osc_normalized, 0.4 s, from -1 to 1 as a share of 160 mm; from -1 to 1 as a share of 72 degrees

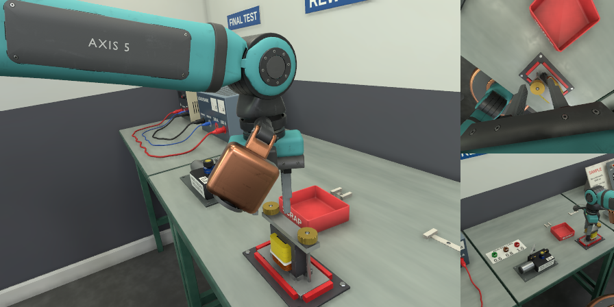R 439 -105 100, 0 0 -100, 69 -72 0, 42. Camera 129 -408 357, 58 74 -34, 75 -65 -12

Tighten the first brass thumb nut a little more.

[-0.001, -0.002, 0.277, 0.000, 0.000, 0.000, 0.24]
